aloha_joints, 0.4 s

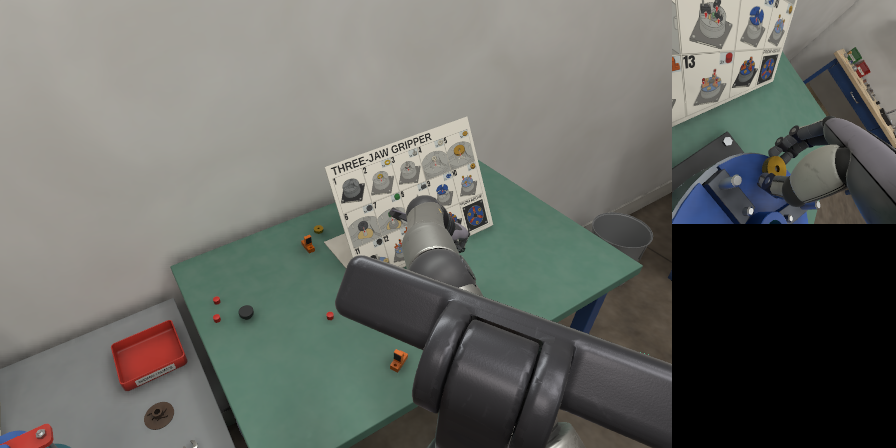R joints 120 -13 -30 65 -2 -44 69, 630 -287 963, 0 0 -100, 37 -93 0, 19, tips 15 23 104, 22 53 105, 6 57 106, -8 36 47. Torso joints 752. Base. Camera -77 108 1721, 75 -16 -64, -25 -97 -5
[2.098, -0.229, -0.529, 1.139, -0.042, -0.767, 1.202, 0.24, 0.015, 0.023, 0.104, 0.022, 0.053, 0.105, 0.006, 0.057, 0.106, -0.008, 0.036, 0.047, 0.752, 0.000, 0.000, 0.000]

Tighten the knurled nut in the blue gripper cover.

[2.269, -0.060, -0.325, 1.367, -0.159, -0.392, 0.734, 0.32, 0.014, 0.020, 0.103, 0.022, 0.057, 0.105, 0.006, 0.060, 0.105, -0.008, 0.036, 0.046, 0.752, 0.000, 0.000, 0.000]
